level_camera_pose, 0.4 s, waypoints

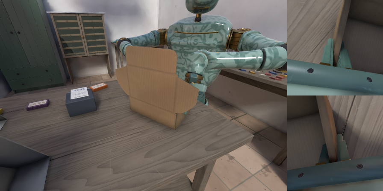R -25 340 576, -26 90 -34, -80 -1 60, 9. L 161 315 441, -26 90 -35, -80 0 60, 9. Base. Camera 365, -1 48 88, 100 1 0
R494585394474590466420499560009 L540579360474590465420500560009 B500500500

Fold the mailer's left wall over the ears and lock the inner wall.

R494588394473590465419498558000 L540583360474590465420500560008
